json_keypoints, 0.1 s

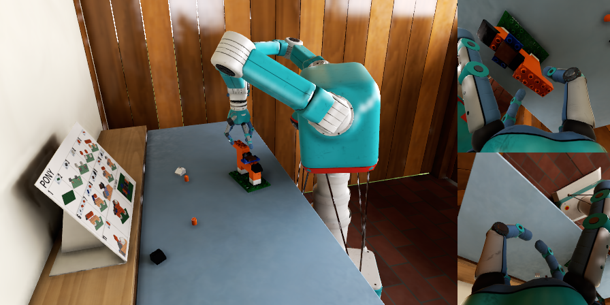R 396 -345 200, 1 0 -100, -29 96 -1, 11, tips 0 -13 111, 96 0 108, 0 12 111, -92 0 112. L 354 87 151, 1 0 -100, 81 58 1, 45, tips 0 30 123, 96 0 109, 0 -29 123, -96 0 109. Base. Camera 126 1216 651, 21 -88 -43, -98 -21 -5
{"right": {"points": [394.9, -344.7, 319.9, 400.2, -360.2, 200.0, 391.1, -330.1, 199.8], "thumb": [0.0, -12.5, 111.1], "index": [96.0, 0.0, 108.4], "middle": [0.0, 12.3, 110.7], "ring": [-91.7, 0.0, 112.4]}, "left": {"points": [353.2, 86.7, 270.9, 380.9, 105.8, 151.1, 327.7, 67.8, 150.6], "thumb": [0.0, 29.5, 123.1], "index": [96.0, 0.0, 108.8], "middle": [0.0, -29.2, 123.3], "ring": [-96.0, 0.0, 108.8]}, "base": [0.0, 0.0, 0.000]}

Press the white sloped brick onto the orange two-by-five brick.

{"right": {"points": [395.4, -344.6, 319.4, 400.7, -360.2, 199.5, 391.5, -329.9, 199.4], "index": [96.3, 0.0, 108.2], "middle": [0.0, 12.5, 110.9], "ring": [-95.2, 0.0, 109.1]}, "left": {"points": [402.0, 89.3, 278.7, 432.8, 103.4, 159.0, 373.1, 74.9, 158.5], "thumb": [0.0, 30.1, 123.1], "index": [95.6, 0.0, 109.2], "middle": [0.0, -29.6, 123.3], "ring": [-95.8, 0.0, 109.1]}, "base": [0.0, 0.0, 0.001]}
